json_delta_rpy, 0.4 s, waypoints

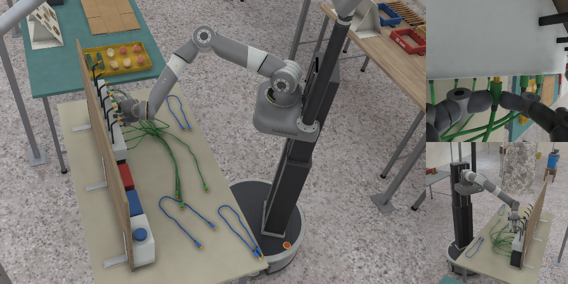R 801 62 1008, 65 -48 -59, 34 -52 78, 6, tips 0 -18 157, 30 94 177, 0 12 161, -30 94 176. Base. Camera 231 1498 2454, 5 -68 -73, -98 -17 9

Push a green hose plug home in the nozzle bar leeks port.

{"arm": {"position": {"x": 1.9, "y": 5.8, "z": 3.4}, "rotation": {"roll": 0.0, "pitch": -0.1, "yaw": 0.1}, "grip": 0.00, "thumb": {"thumb_x": 0.0, "thumb_y": 12.9, "thumb_z": -7.9}, "index": {"index_x": 0.0, "index_y": -0.1, "index_z": 0.1}, "middle": {"middle_x": 0.0, "middle_y": -18.9, "middle_z": -11.9}, "ring": {"ring_x": 0.0, "ring_y": 0.1, "ring_z": -0.1}}}
